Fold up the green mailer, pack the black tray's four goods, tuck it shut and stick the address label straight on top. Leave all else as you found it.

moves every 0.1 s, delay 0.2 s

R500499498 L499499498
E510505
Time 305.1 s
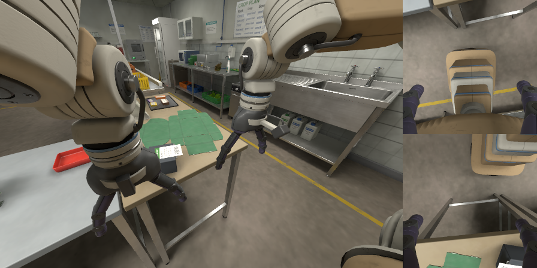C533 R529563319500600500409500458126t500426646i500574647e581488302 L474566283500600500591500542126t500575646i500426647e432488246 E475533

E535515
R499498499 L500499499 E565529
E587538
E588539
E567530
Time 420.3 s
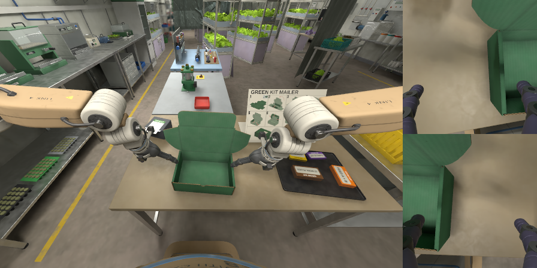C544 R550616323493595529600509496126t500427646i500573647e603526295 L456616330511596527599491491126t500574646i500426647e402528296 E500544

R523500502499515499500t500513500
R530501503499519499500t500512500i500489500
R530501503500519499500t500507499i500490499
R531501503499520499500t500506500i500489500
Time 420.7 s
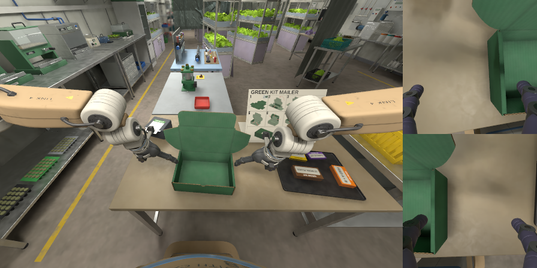C544 R555616324496596529599508485113t500435647i500565647e605527294 L456616330511596527599491491126t500574646i500426647e402528296 E500544

R530501503499520499500t500505500i500489500
R530501502499520499500t500506500i500495500e507497495
R529501502500519499500t500507500i500497500e503491496
R529500503500519499500t500499500i500495500
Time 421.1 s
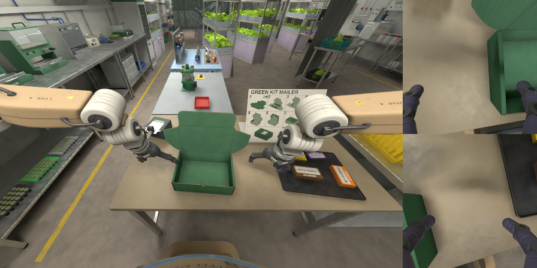C544 R567617326505596527591507459093t500443646i500553647e609527292 L456616330511596527599491491126t500574646i500426647e402528296 E500544

R530500503499520499500t500499500i500499500
R530501503499520499500t500502500
R530501503499520498500i500496500
R530501503499519498500i500501500
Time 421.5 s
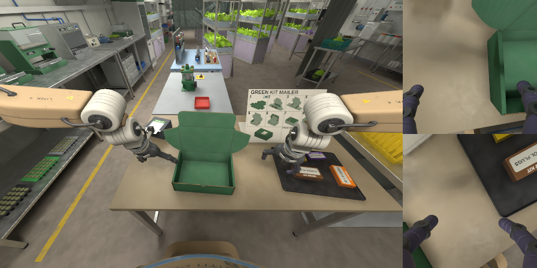C544 R580618327513596524576506435086t500446646i500548647e612525289 L456616330511596527599491491126t500574646i500426647e402529296 E500544

R530500503499520499500
R529500503500519499500
R530500503500519499500
R530501503499519499500
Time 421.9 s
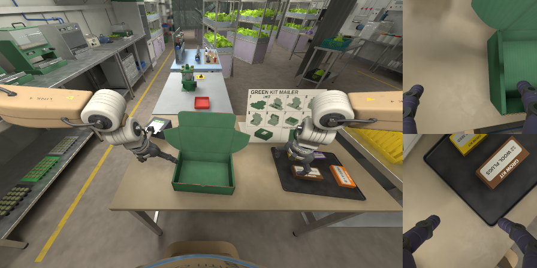C544 R592619329520596517555503417082t500450646i500548647e615527288 L456616330511596527599492491126t500574646i500426647e402529296 E500544

R529501503499520499500
R529500503500519498500
R530500503500519498500
R530500503499519499500
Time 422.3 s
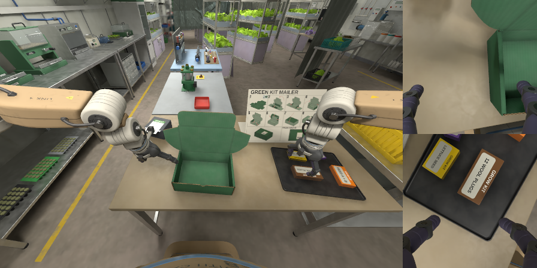C544 R605620330525596510530502405083t500450646i500549647e617528287 L456616330511596527599492491126t500574646i500426647e402528296 E500544

R529501503499520499500
R530500504500520499500
R527500503500517498500
R517499501500511499500
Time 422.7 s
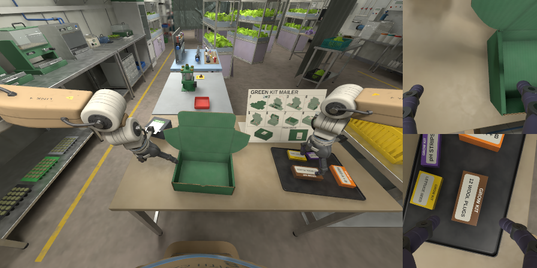C544 R618621332528596501503500400083t500450646i500549647e616530287 L456616330511596527599492491126t500574646i500426647e402529296 E500544

hold
hold
hold
hold
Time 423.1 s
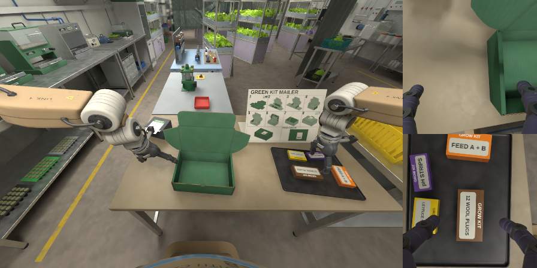C544 R625621333528596496486500401083t500450646i500549647e615532288 L456616330511596527599492491126t500574646i500426647e402528296 E500544

R499515498t500504500i500496500
R499532497
R499539497i500496500
R499535498t500502500i500495500
